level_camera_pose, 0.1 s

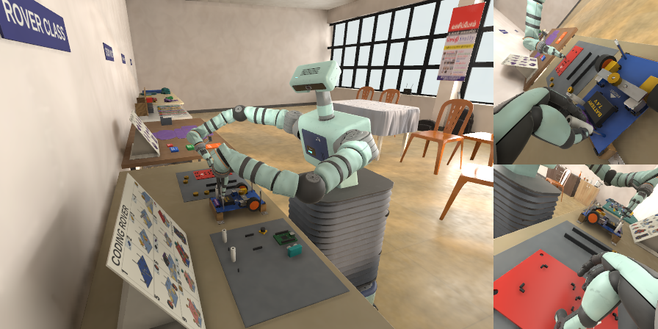R -201 524 1353, 29 95 11, 35 0 -94, 39, tips 13 4 97, 13 74 97, 5 37 63. L -99 450 893, 1 100 0, 34 0 -94, 5, tips 12 -30 104, 20 -48 104, 6 -48 105. Base. Camera 560, 0 35 94, 100 1 0
R450631588529595511535500406039t500500500i500500500m500500500 L475613473501600500534500406005t500500500i500500500m500500500 B500500500

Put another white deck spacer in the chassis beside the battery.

R450631588529595511535500406038m500499499 L475614473501600500534500406000t501490496i499506498m500504499
